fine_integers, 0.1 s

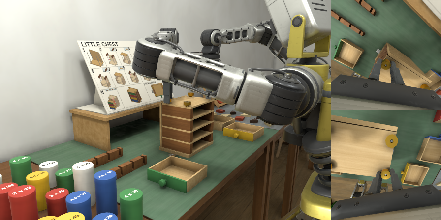R 380 -89 195, 0 0 -100, 38 -93 0, 24. L 459 64 194, 0 0 -100, 38 -92 0, 24. Base. Camera -110 825 383, 59 -77 -23, -79 -61 0
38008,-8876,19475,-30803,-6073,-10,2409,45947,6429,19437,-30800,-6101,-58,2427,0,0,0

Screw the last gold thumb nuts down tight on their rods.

38052,-8916,19479,-31081,-4454,-19,0,45909,6406,19432,-31081,-4458,-52,17,-7,1,0
